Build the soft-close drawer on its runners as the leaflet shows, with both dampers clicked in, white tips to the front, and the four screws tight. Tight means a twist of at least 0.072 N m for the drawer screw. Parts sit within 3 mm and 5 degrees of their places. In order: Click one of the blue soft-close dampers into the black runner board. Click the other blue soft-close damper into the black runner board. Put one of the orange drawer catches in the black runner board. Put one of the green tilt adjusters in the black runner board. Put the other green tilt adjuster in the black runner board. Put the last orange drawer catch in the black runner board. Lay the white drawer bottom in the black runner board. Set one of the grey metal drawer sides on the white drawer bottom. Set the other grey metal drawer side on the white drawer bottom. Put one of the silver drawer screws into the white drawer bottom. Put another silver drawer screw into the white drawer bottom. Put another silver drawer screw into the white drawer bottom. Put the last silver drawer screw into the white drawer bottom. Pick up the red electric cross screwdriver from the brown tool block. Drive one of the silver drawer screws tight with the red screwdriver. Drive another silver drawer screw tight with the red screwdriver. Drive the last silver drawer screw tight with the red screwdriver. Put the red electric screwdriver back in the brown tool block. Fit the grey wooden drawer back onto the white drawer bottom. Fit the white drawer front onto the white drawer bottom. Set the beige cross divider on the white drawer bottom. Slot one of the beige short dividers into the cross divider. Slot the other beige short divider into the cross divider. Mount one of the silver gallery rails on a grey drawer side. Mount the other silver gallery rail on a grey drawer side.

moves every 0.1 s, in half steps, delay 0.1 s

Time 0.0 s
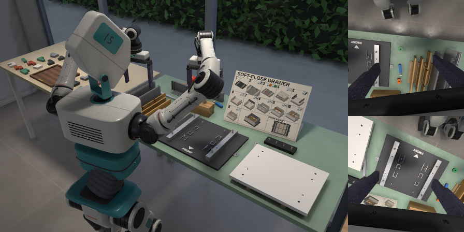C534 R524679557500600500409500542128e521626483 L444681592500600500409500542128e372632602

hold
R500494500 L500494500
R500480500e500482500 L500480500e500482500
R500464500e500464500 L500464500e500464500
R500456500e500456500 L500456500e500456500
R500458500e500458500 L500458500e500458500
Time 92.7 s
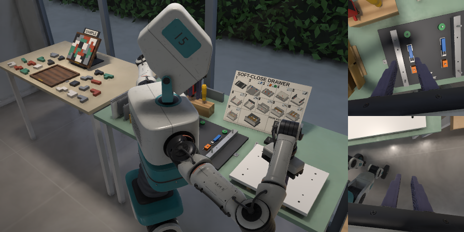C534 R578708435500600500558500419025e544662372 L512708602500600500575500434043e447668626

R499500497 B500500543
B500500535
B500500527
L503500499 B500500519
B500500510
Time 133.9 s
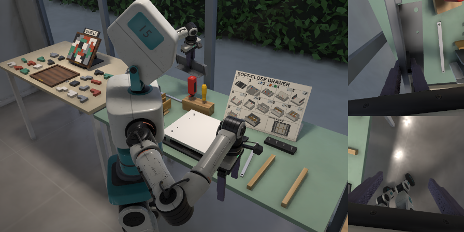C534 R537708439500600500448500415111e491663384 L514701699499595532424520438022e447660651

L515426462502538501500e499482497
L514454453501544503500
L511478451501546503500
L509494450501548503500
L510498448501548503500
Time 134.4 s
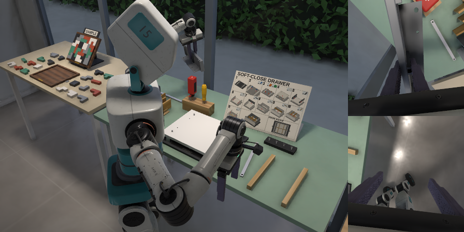C534 R537708439500600500448500415111e491663384 L517687688510594532406519473022e446657651

L509498445501546503500
L509498445501546503500
L508498447500548504500
L508498447500548504500
L508498447501546503500
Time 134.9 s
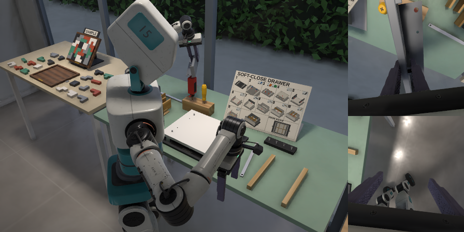C534 R537708439500600500448500415111e491663384 L520687673521594526403516519022e440660651

L506498446501546503500
L506498446501548503500
L506498446501548503500
L506498446501548503500
L506496446500548504500
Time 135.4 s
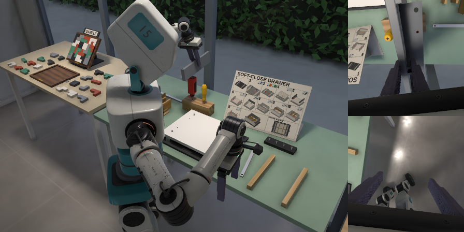C534 R537708439500600500448500415111e491663384 L522688658528595515421513560022e438661652

L506496446500546504500
L505498445501546503500
L504500446499548502500
L501502452499548502500
L497504454502546501500e496498500
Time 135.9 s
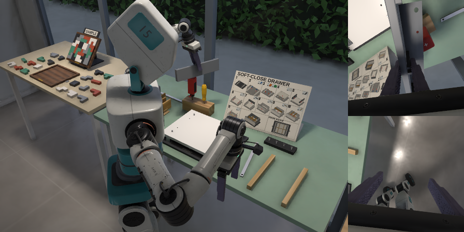C534 R537708439500600500448500415111e491663384 L524688643529596502456511589022e439661652

L493508456503546499500e491498499
L490510462501548498500
L486514469500548500500
L482516471500546500500
L480518472501548498500
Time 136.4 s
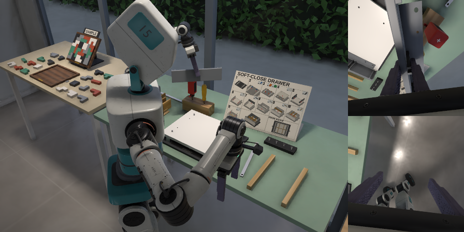C534 R537708439500600500448500415111e491663384 L521692633528596490501510599022e437662652

L479518473502548497500
L479520473501546498500
L479520473501546498500
L478520475503548499500
L478518475503548499500
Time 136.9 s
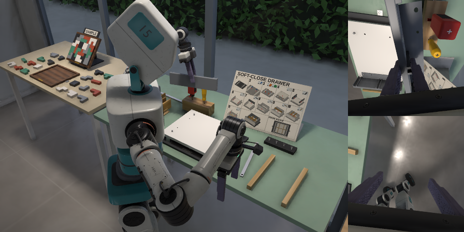C534 R537708439500600500448500415111e491663384 L515698625523595480545508589022e433665651

L478518475501546498500
L478520475501546498500
L477520477501548498500
L478520475501548498500
L478520475502546497500
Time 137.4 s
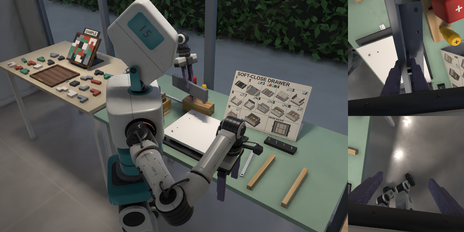C534 R537708439500600500448500415111e491663384 L509704619513595473581506559022e432666651

L477520477502546497500
L477518477501548498500
L477518477501548498500
L477520477501548498500
L477520477501546498500
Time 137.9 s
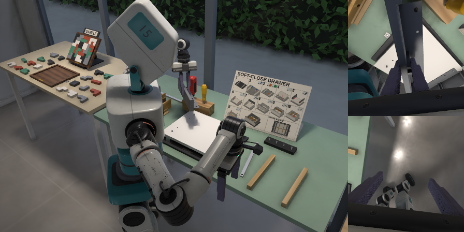C534 R537708439500600500448500415111e491663384 L503710612502596470599503517022e432666651

L477520480501546498500
L477520480501548498500
L477520480501548498500
L478520478502548497500
L477522480502546497500
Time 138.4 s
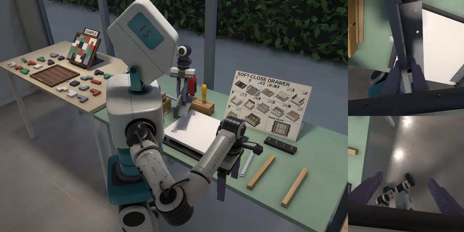C534 R537708439500600500448500415111e491663384 L497717606491596473596501471022e434666652

L477526480501544498500
L481546482500540500500
L487564487501532498500
L492558493501518498500
L497540498
